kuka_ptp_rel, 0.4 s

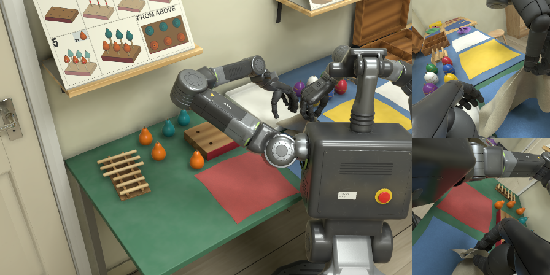R joints 114 13 -66 112 114 -75 -11, 312 87 153, 0 -1 -100, -42 91 -1, 0, tips 15 39 123, 21 53 127, 5 55 125, -13 47 122, -28 49 109. L joints -26 122 47 116 142 -50 -20, 430 160 90, -29 -17 -94, -50 86 0, 62, tips 15 -8 124, 21 -85 125, 4 -86 125, -13 -86 122, -28 -88 110. Torso joints 110. Base. Camera -971 414 1083, 78 2 -62, 2 -100 0

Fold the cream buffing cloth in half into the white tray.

R: GRIP(0.0)
L: PTP_REL {A1 -0.29, A2 -0.86, A3 -0.18, A4 0.87, A5 -0.30, A6 1.17, A7 -0.21}
